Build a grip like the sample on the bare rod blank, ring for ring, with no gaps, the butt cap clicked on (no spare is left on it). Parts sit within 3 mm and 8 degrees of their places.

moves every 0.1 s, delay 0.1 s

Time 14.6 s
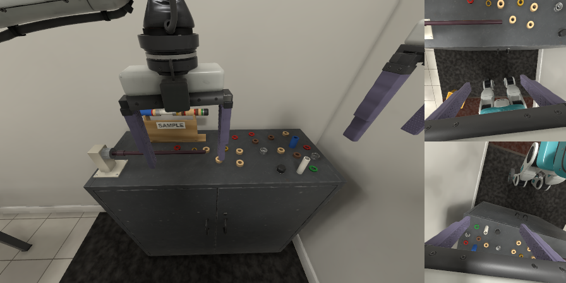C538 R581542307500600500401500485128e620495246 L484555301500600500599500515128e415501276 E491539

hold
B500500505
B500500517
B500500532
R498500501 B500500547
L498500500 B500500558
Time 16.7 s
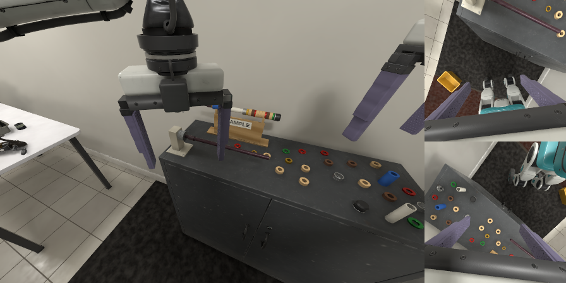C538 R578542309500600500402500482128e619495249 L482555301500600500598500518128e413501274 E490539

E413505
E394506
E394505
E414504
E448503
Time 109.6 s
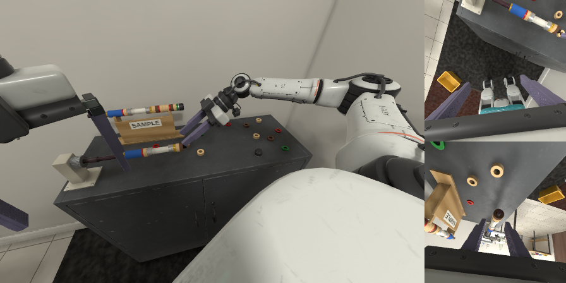C540 R469579352430569480539514409048e583533332 L443554280500600500571500570128e401499219 E456540

R478491519526475483500
R471505519527474483500
R467514519528474483500
R465522519528474483500e432481507
R464527519528475483500e433485501
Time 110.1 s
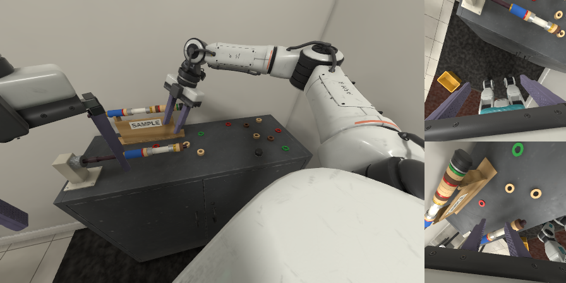C540 R454582363464593496583530452048e549521341 L443554280500600500572500570128e402499219 E456540

R464532519528475483500e434493496
R464535518528474483500e436499491
R465537517528474484500
R468536515527475485500
R477529510521480488500
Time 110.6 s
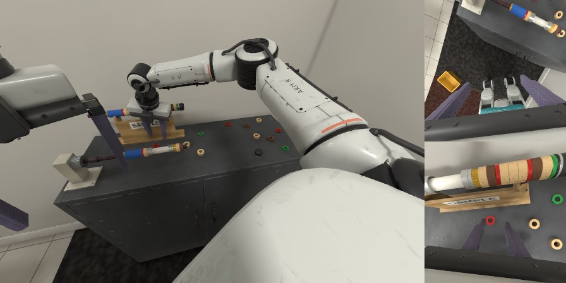C540 R435600372488593533599510509048e516521336 L443554280500600500572500570128e402499219 E456540

R487520505514486492500
R494510502508493496500
hold
R500501500
hold
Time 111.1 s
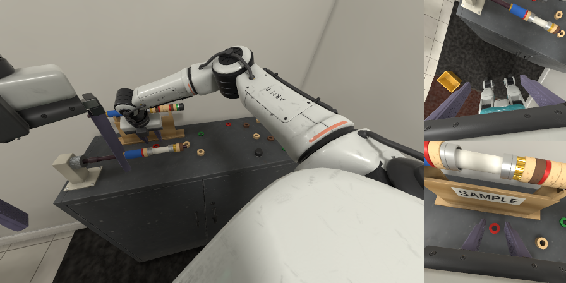C540 R432605374490589545597500522048e509523334 L443554280500600500572500570128e402499219 E456540

hold
R500500500
R500505500
R500514501
R500517501
R500514500
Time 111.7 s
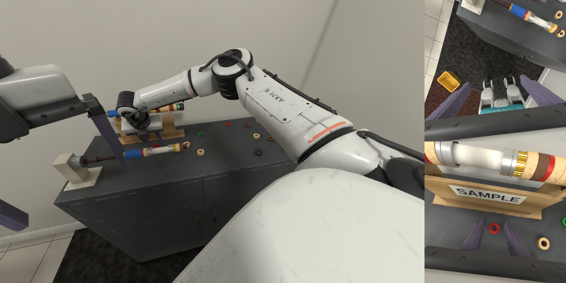C540 R432609374490589544597500522048e509526334 L443554280500600500572500570128e402500219 E456540

R500507500500500500460
R500503500500500500460
R499501500500500500460
hold
R501500500500500500465
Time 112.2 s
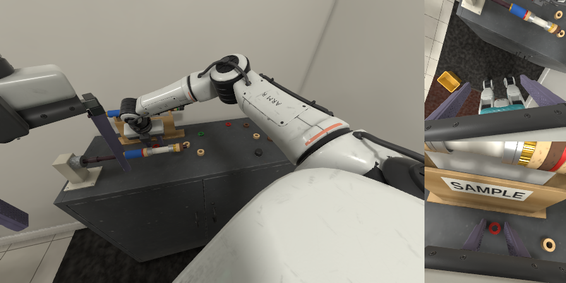C540 R431612374490589544597500522030e508527334 L443554280500600500572500570128e402500219 E456540

R501500500
hold
hold
R505489498496503504500
R514478497490507508500
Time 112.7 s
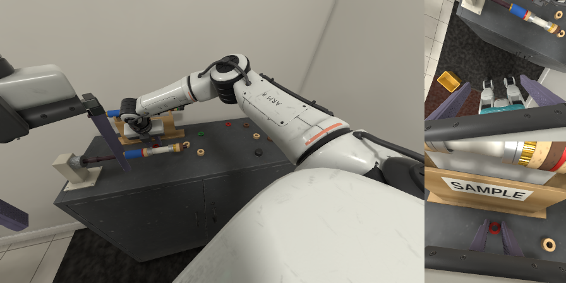C540 R433610373489590543598503520030e511526335 L444555280500600500572500570128e402500219 E456540

R529473495483513514500
R541474491477518518500
R548477488474519520500
R551481487473520521500e587506504
R551485485473520521500e585514495
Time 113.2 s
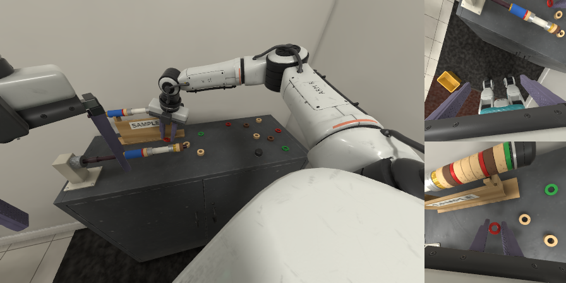C540 R454597369466593512591536481030e549524341 L443555280500600500572500570128e402500219 E456540

R549488484474519521500
R547491484474520520500
R544493484473520520500
R537495483474519521500
R529498482474519522500
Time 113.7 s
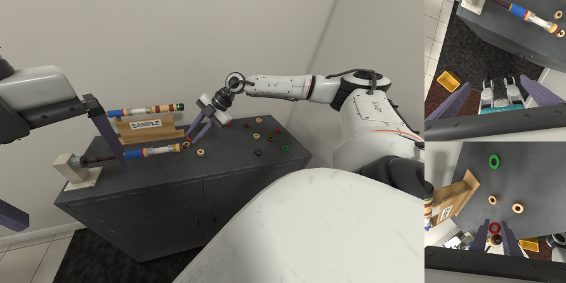C540 R479592360431572490557545431030e589537328 L443555280500600500572500570128e401500219 E456540

R514502481474519521500
R498504482476518520500
R486506486483513514500
R481506491491507507500
R486504496496503502500
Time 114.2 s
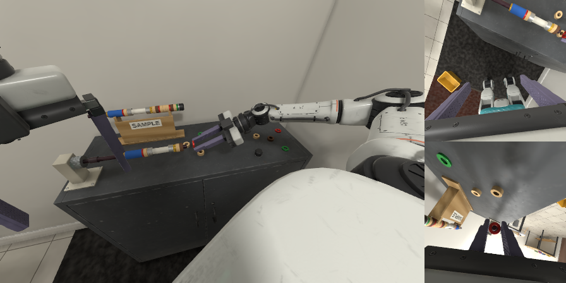C540 R477594352411544491523527406030e598540321 L443555280500600500572500570128e401500219 E456540

hold
R500500499
hold
hold
R497500499
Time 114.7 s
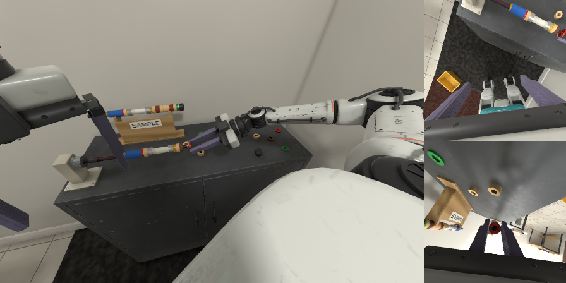C540 R476595351411544492522526406030e598540321 L443555280500600500572500570128e402500219 E456540

R494499498
R493499498
R492500498
R489501497
R487500497
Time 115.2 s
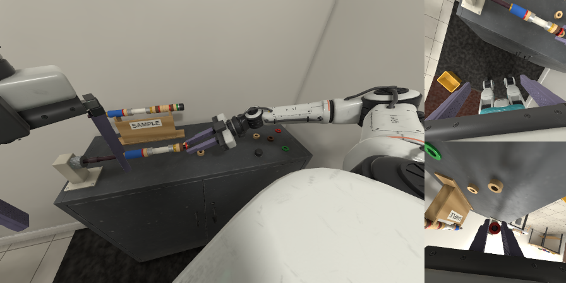C540 R472595350411544492521526406030e595540324 L443555280500600500572500570128e402500219 E456540

R491500498
hold
hold
hold
R500500500500500501518
hold
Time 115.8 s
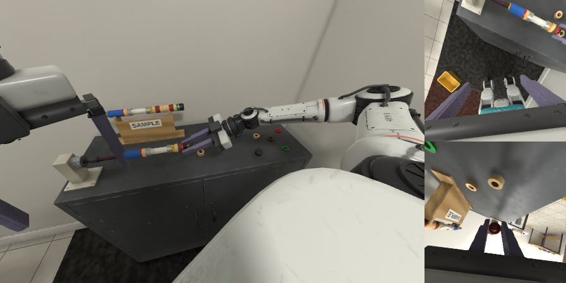C540 R469595350411544492522526406030e593540325 L443555280500600500572500570128e402500219 E456540

hold
hold
hold
hold
R506495501502498498500
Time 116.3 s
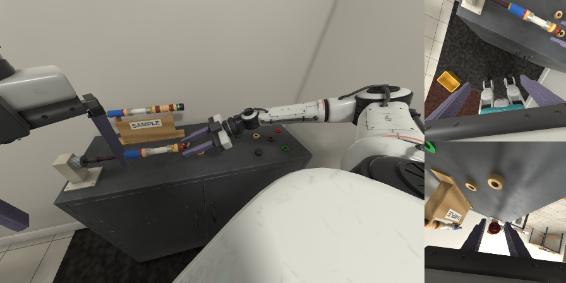C540 R469595350410543492521526406048e594540325 L443555280500600500572500570128e402500219 E456540

R516487502506495496500
R523484504514490492500
R525486507523485486500
R522493510528481481500
R516500511530479480500
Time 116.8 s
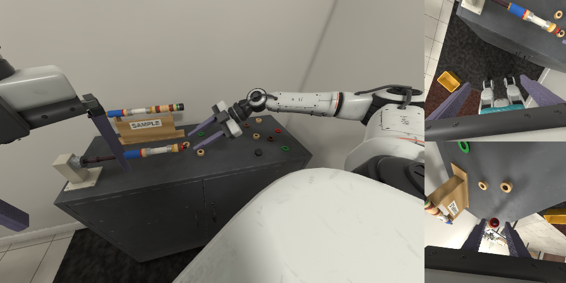C540 R480588353424564490548546426048e597539322 L443555280500600500572500570128e401500219 E456540

R510505511530479480500
R507508510530479480500
R505511510530479481500e482490514 Le500501500
R503513509530480481500
R501514510530480481500
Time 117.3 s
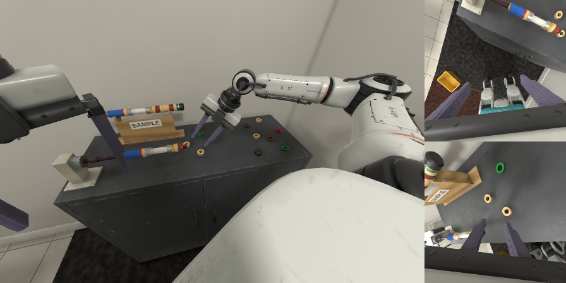C540 R484593358453588511586548483048e588534329 L443554280500600500572500570128e402500219 E456540

R499517509529480481500
R498518509529480481500
R498519508530479481500
R498517507526482484500
R499514504519487488500
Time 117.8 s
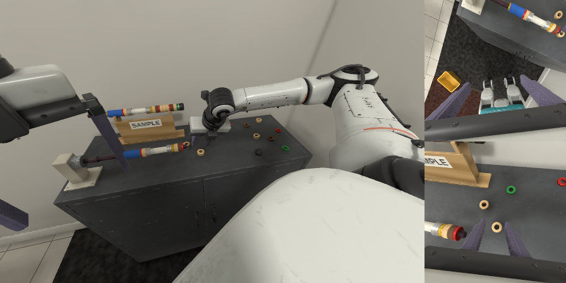C540 R484603363474585545593510535048e575532336 L443554280500600500572500570128e402500219 E456540

R499509502511493493500
R499504501504497498500
R500500500501499500500
R501500500
hold
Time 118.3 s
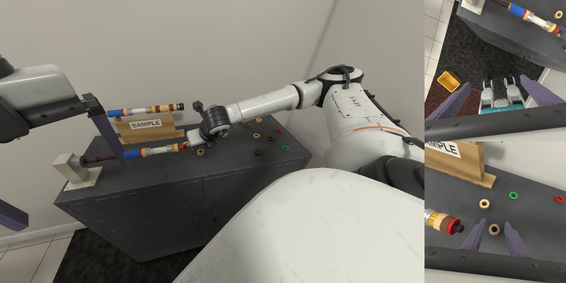C540 R483605363475582552590500543048e572533337 L443554280500600500572500570128e402500219 E456540

R500505500
R500514500e496499501
R500517500e495500502
R500512500
R500508499500500500460
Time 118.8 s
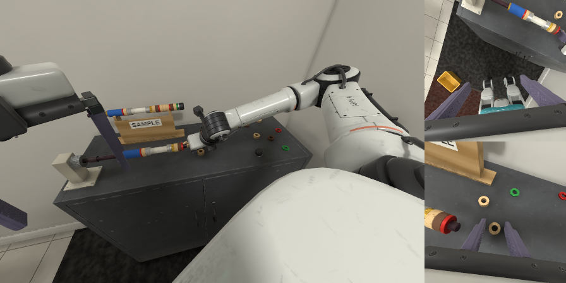C540 R483611363476582552591500542048e571534338 L443555280500600500572500570128e402500219 E456540

R500504499500500500460
R500501500500500500460
R500501500500500500460
R501501501500500500490
R501501501500500500490
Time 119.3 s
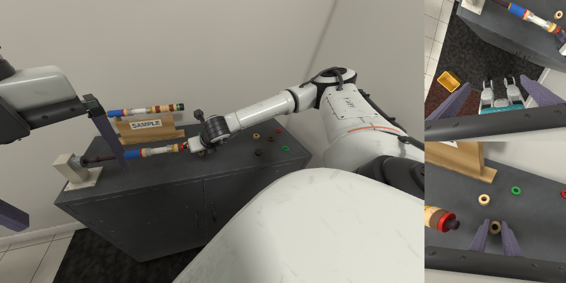C540 R483612363475582552590500543030e571534338 L443555280500600500572500570128e401500219 E456540

R500501500500500500490
hold
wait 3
R500489499494505502500
R500478498488511505500
R499473496480517510500
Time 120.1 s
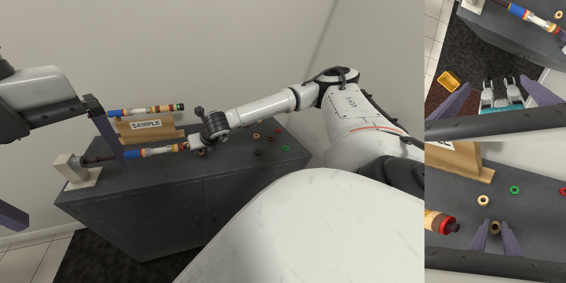C540 R483607362476585547594507535030e572533337 L443555280500600500572500570128e402500219 E456540

R499475494473523513500
R498479493470525514500
R497484491470526515500
R497487490470526515500
R497489491470525515500
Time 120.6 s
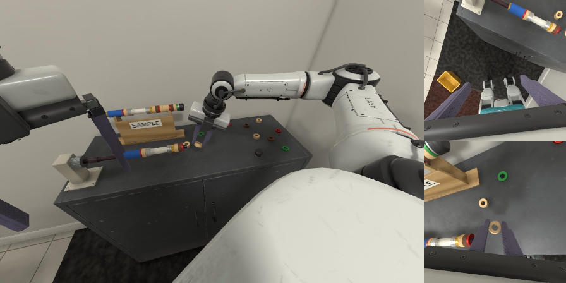C540 R482597358465593510590537476030e579533334 L443555280500600500572500570128e402500219 E456540

R497492491470525515500
R496494490470525514500
R495495490470525514500
R494497491471526515500
R494499492471526515500
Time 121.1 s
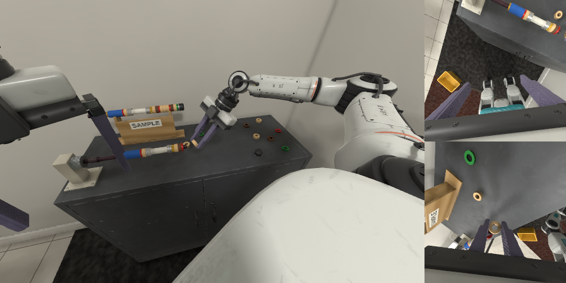C540 R480593353438577484553526419030e588537329 L443555280500600500572500570128e402500219 E456540

R493501492471524514500
R493504494478519511500
R494505496485513508500
R496503498493506504500
hold
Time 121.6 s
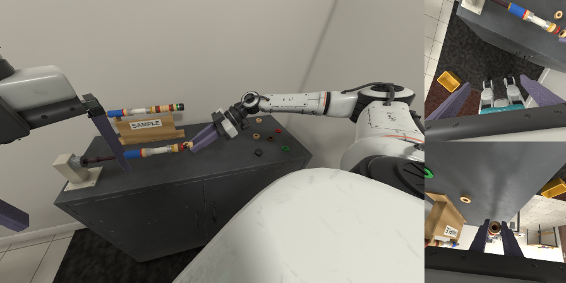C540 R477595351420557482522500403030e593539325 L443555280500600500572500570128e401500219 E456540

hold
R497500498500500500500
R493499498
R492499498
R492500498
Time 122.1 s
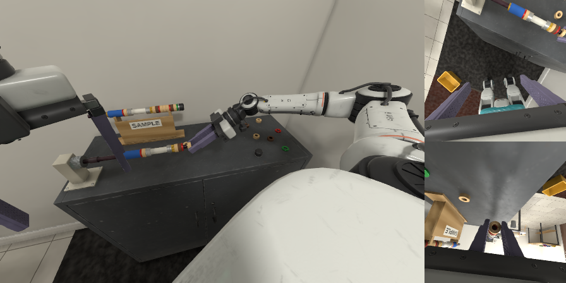C540 R474594350420557482522500403030e592539326 L443555280500600500572500570128e402500219 E456540

R486500496
R481500495
R487501496
R495500498
hold
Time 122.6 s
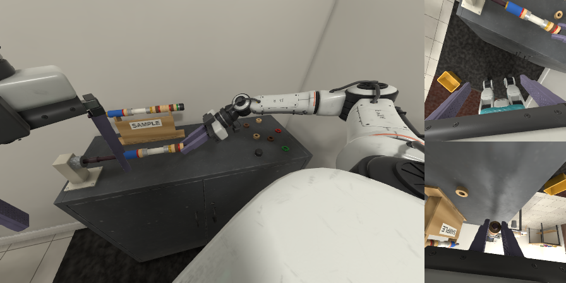C540 R468594349420557482522500402030e588539329 L443555280500600500572500570128e402500219 E456540

hold
hold
hold
R500501500500500500518
hold
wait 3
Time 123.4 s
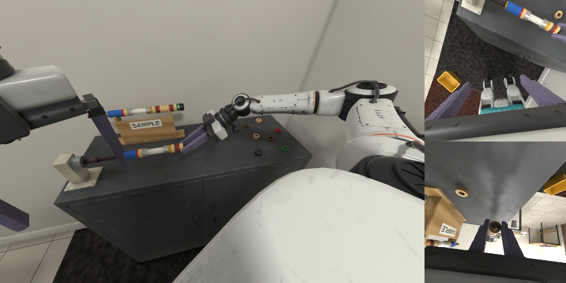C540 R468595349420557482522500402044e588539329 L443555280500600500572500570128e401500219 E456540

R500499500
R501498501500499499500
R508490504502498497500
R515482507505495494500
R518482513512489487500e492489505 Le500501500
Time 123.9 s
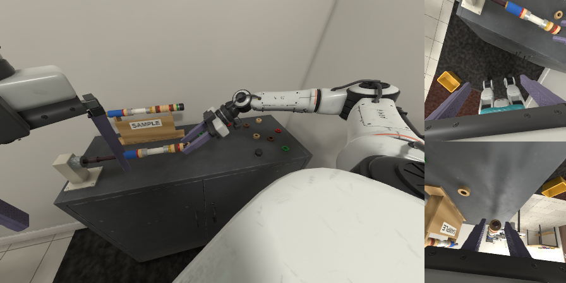C540 R472590350424562481526503404048e589538328 L443555280500600500572500570128e401500219 E456540

R515488521518484479500
R507496524520483475500
R501505524520482475500
R496512524520482475500
R493516524521482475500e444477515
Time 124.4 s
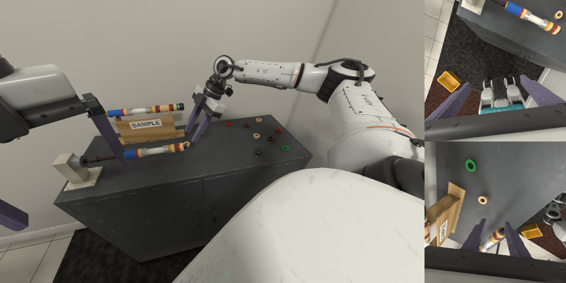C540 R475590362463592490560516421048e569528338 L443554280500600500572500570128e401500219 E456540

R490520523521482475500
R489521522521482476500
R489525520521481476500
R489525518520482476500
R491521512516486482500
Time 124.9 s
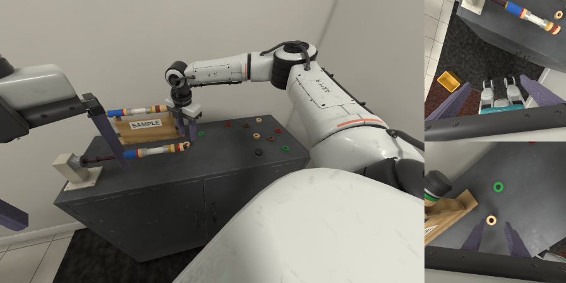C540 R469601374506597522588505453048e537522341 L443554280500600500572500570128e402500219 E456540

R494516506511491488500
R498509503506495494500
hold
hold
hold
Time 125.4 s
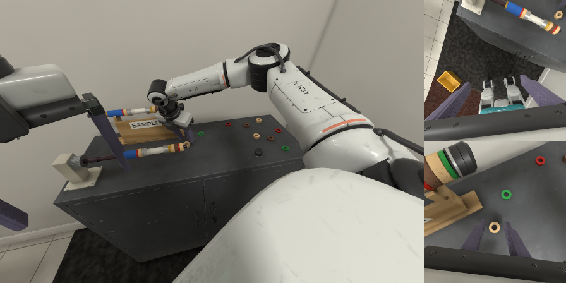C540 R468606376514593533592500461048e529522340 L443554280500600500572500570128e402500219 E456540

R500510500
R500519500
R500517500
R500510500500500500460
R500505500500500500460
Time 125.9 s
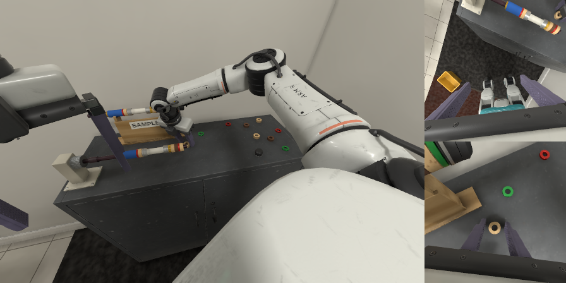C540 R468612376514593533592500461048e529525340 L443554280500600500572500570128e402500219 E456540

R500502500500500500460
hold
hold
R500501500500500500470
hold
hold
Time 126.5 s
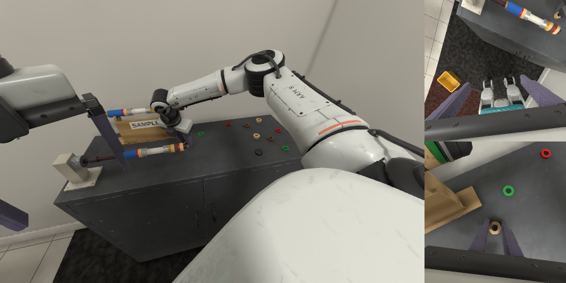C540 R468612376514593533592500461030e528526341 L443554280500600500572500570128e402500219 E456540

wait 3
R502489497496503505500
R503477494491506511500
R506471490485511518500
R508473484479514524500e558500501
R509477480476516528500e563507498
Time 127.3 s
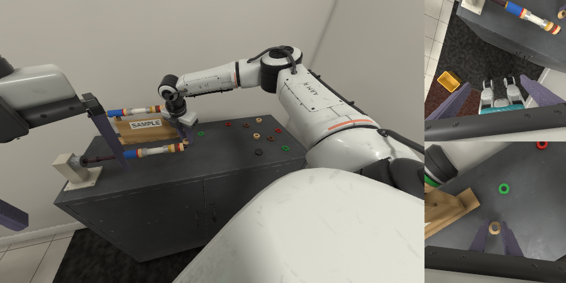C540 R470603372497599516585511449030e547524342 L443554280500600500572500570128e402500219 E456540

R510482478476516528500
R510486478476516528500
R509489477476516528500
R508492477476516528500
R507494478476516528500
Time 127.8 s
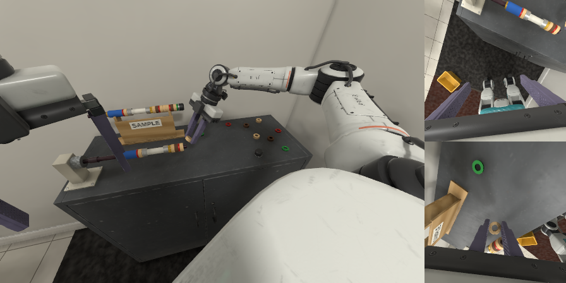C540 R475594360446582483555519419030e580535334 L443555280500600500572500570128e401500219 E456540

R505497479476515528500
R503499482477515527500
R500502488482512521500
R497505493488509514500
R497505497494505507500
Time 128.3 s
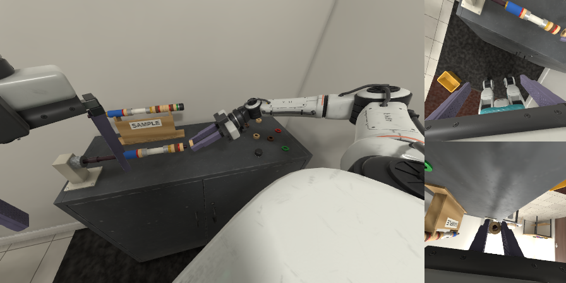C540 R476594351411540478525503403030e594540325 L443555280500600500572500570128e401500219 E456540

hold
hold
hold
R496500498
R493499498
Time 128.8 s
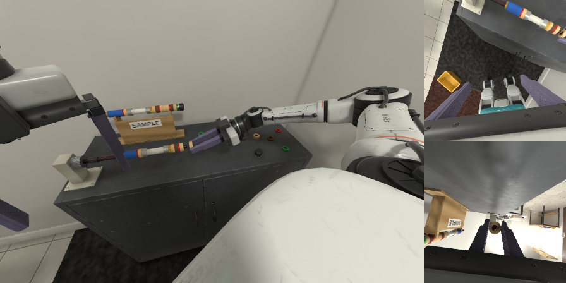C540 R476595351409536479522500403030e593541325 L443555280500600500572500570128e401500219 E456540

R492500498
R492500498
R486500497
R480500495
R486500496
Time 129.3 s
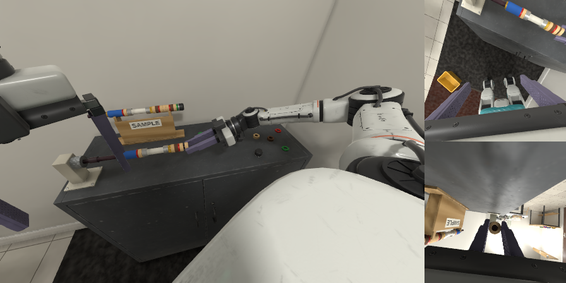C540 R470594349409536479522500403030e590541328 L443555280500600500572500570128e401500219 E456540

hold
hold
hold
R500500499499500500518
hold
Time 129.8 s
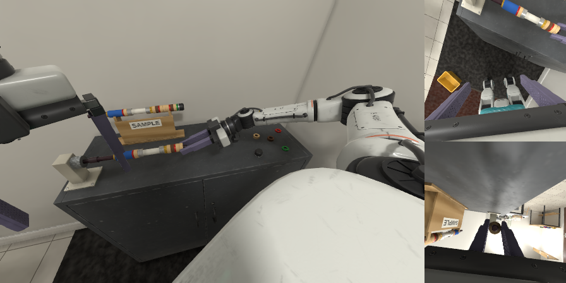C540 R467594349409536479522500402030e589541328 L443555280500600500572500570128e402500219 E456540

hold
hold
hold
hold
R502499502501500499500
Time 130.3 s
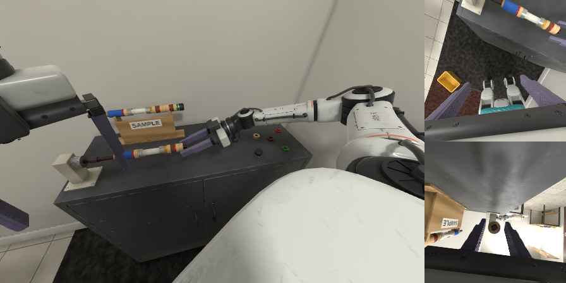C540 R467594348409536479522500403048e589541328 L443555280500600500572500570128e401500219 E456540

R513496506502500493500
R525493510503500484500
R535495517504500476500
R542500523505501471500
R548504528506502467500
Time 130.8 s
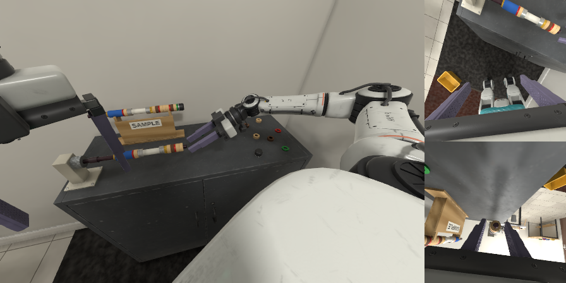C540 R480592354422560482522499403048e593539325 L443555280500600500572500570128e401500219 E456540

R557506533507502462500
R564507537507502458500e479488515 Le500500499
R567509538507502457500e473485518
R569510537508502457500
R570512535508502458500
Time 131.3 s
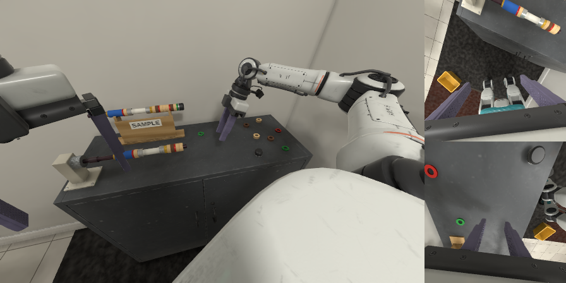C540 R513596373482598494517497401048e583533332 L443554280500600500571500570128e402500219 E456540

R569513534507502459500
R569515531507501459500
R562515525506501464500e476498510
R547512516504501475500e487501505
R530508508503500486500e496504502
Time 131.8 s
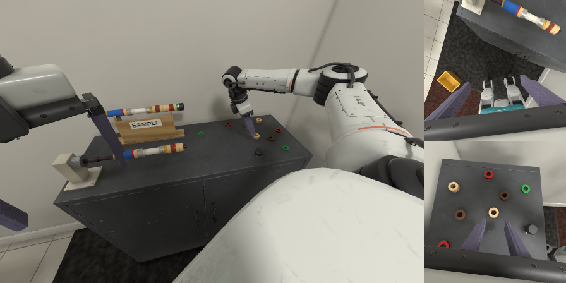C540 R548603389550586505512499401048e571532338 L443554280500600500572500570128e402499219 E456540

R514505502501499494500
hold
hold
hold
hold
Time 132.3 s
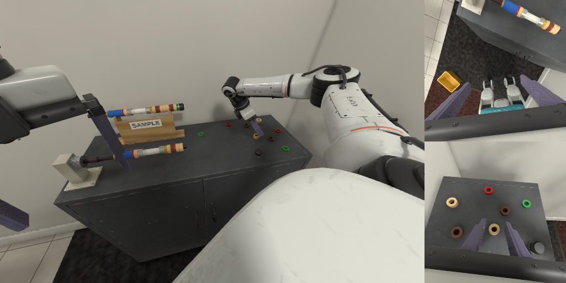C540 R554605390557582507512500401048e571533338 L443555280500600500572500570128e402500219 E456540

R500509500
R500518500
R500517501
R500511501500500500460
R500505500500500500460
